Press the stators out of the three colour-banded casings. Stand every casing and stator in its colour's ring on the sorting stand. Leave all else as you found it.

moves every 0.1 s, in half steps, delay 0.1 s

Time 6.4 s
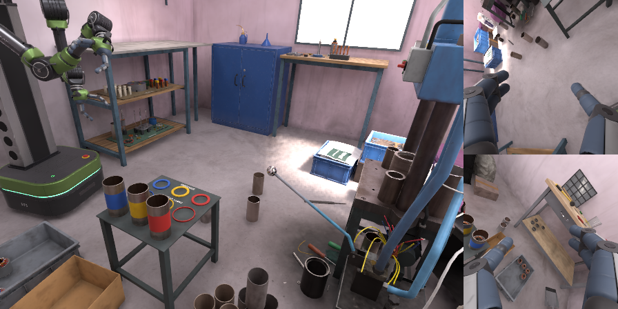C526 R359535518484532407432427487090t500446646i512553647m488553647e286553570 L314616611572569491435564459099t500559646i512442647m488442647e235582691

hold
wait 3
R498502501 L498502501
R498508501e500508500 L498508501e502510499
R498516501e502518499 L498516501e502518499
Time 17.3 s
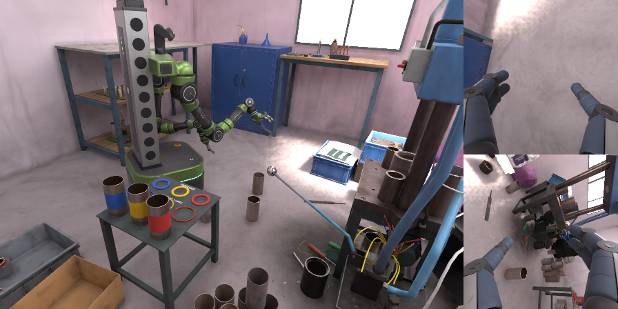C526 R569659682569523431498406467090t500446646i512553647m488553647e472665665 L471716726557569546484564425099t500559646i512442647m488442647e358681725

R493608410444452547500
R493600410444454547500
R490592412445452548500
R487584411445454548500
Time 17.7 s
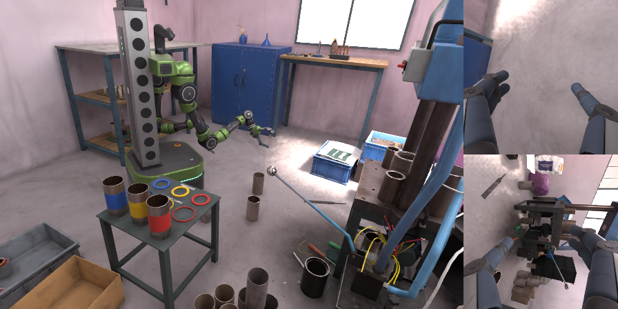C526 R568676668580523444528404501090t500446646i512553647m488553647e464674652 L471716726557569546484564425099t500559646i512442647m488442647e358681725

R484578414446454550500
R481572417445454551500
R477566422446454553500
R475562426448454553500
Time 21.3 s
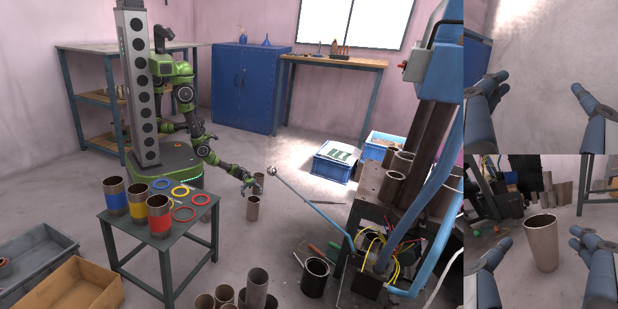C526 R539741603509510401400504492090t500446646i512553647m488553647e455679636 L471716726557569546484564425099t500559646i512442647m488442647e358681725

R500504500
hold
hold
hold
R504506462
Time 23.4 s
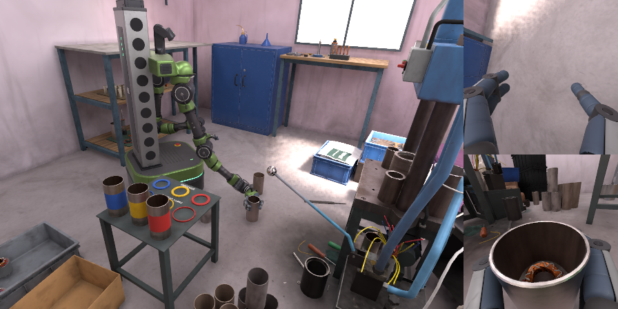C526 R541747576510509401400500490046t500468645i512531646m488530646e461678629 L471716726557569546484564425099t500559646i512442647m488442647e359681725

Rt500501500m500501500
Rt500514496i500490498m500492498
Rt500528491i500479495m500483495
Rt500534485i500473492m500474491
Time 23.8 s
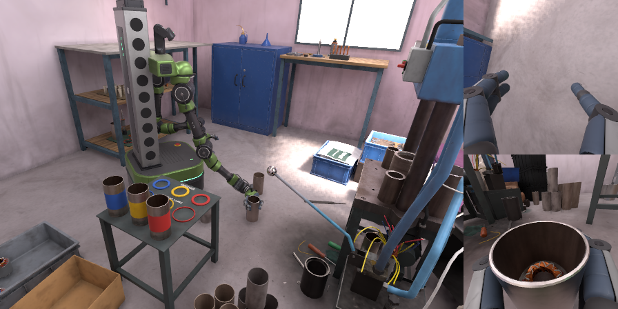C526 R541747576510509401401500490039t500471645i512529646m488526646e461678629 L471716726557569546484564425099t500559646i512442647m488442647e359681725

Rt500530487i500480494
Ri500486497m500480494
Ri500488498m500482495
hold
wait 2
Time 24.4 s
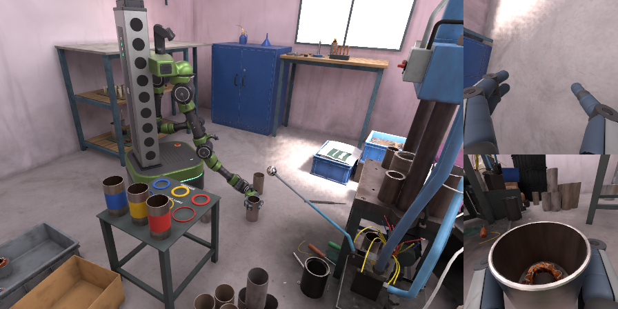C526 R541747576510508401400500490029t500474643i512521643m488521643e461678629 L471716726557568546484564425099t500559646i512442647m488442647e359681725

R501498502
R502498503
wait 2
R503490501
R503482501
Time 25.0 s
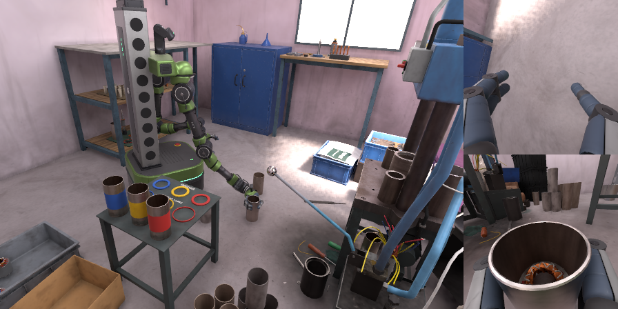C526 R541747576510509401401500490029t500474643i512521643m488521643e461678629 L471716726557568546484564425099t500559646i512442647m488442647e358681725

R503468501
R501450497499502498500
R484440475497512499500i500485496
R461434449497522499500
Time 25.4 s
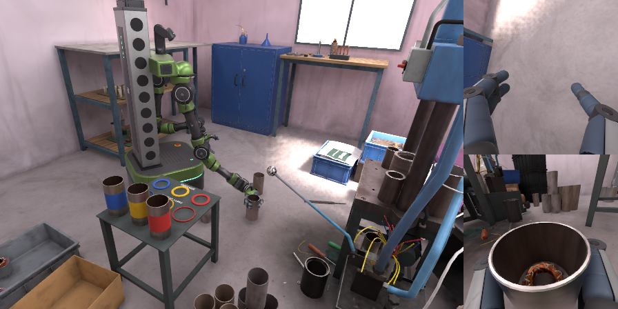C526 R541744576510507401400500490029t500474643i512521643m488521643e457679629 L471716726557569546484564425099t500559646i512442647m488442647e359681725

R438444428496534500500
R426452416494540499500
R418460414494544494500
R415464414495546492500
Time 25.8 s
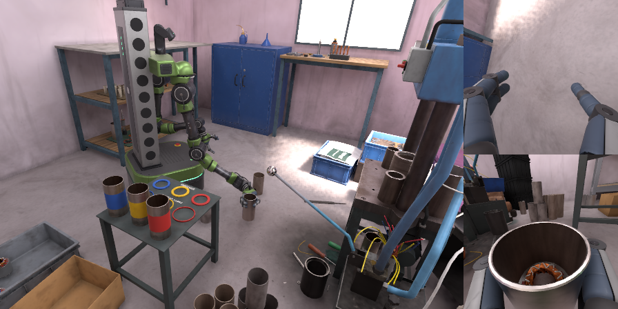C526 R531736565492503400400500508029t500474643i512520642m488521643e450681627 L471716726557569546484564425099t500559646i512442647m488442647e358681725

R414470412497546488500
R416476411500544486500
R418486407505540485500
R419496404506534487500
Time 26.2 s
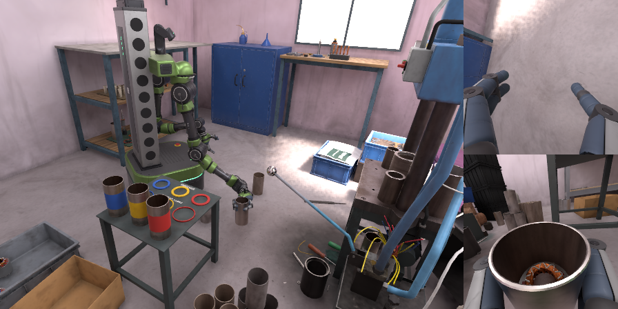C526 R518733553471501404404505529029t500474643i512520642m488521643e451681625 L471716726557569546484564425099t500559646i512442647m488442647e358681725

R419506404509528492500
R418516407510524496500
R414524412513522501500
R412526420512520504500
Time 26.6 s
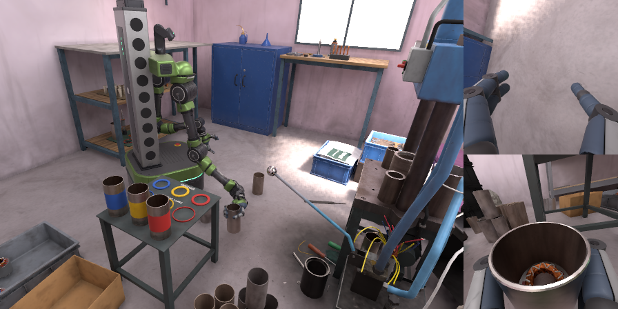C526 R503735536453504412412508547029t500474643i512520642m488521643e451680621 L471716726557569546484564425099t500559646i512442647m488442647e358681725

R415528433513518506500
R424526446513514506500
R450528465
R474530481508504502500
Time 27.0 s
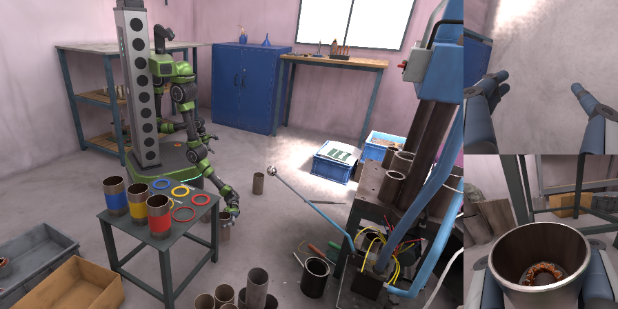C526 R489740526445506417417502555029t500474643i512520642m488521643e450680617 L471716726557569546484564425099t500559646i512442647m488442647e358681725

R491530494
R499526498
R500518500
R502518499t500522493i500489498m500486497
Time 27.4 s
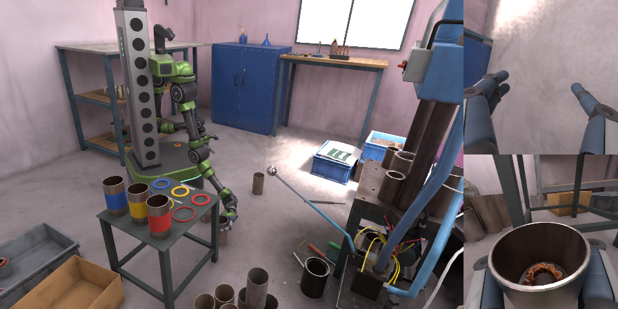C526 R487745525444506417417500556029t500474643i512520642m488521643e454679614 L471716726557569546484564425099t500559646i512442647m488442647e358681725

Rt500508498i500496499m500495499
Rt500499500i500501500m500501500
Rt500498500i500502500m500502500
Rt500498500i500503500m500503500
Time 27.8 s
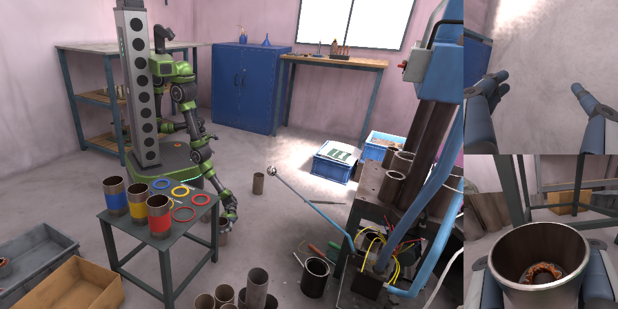C526 R487747524444506417417500556032t500472643i512521642m488522644e457678612 L471716726557568546484564425099t500559646i512442647m488442647e358681725

Rt500498500i500503500m500503500
Rt500487501i500516503m500516502
Rt500475501i500529503m500528502
Rt500476501i500534502m500533501
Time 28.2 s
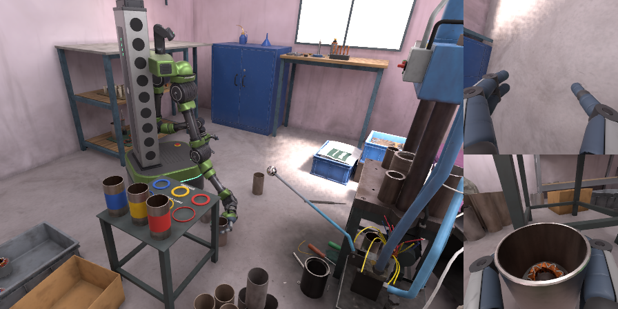C526 R487747524444507417417500556051t500464644i512532644m488532645e456678612 L471716726557568546484564425099t500559646i512442647m488442647e358681725

Rt500487501i500527500m500521500
Ri500507500m500505500
Ri500496500m500496500
Rt500501500i500492501m500495501
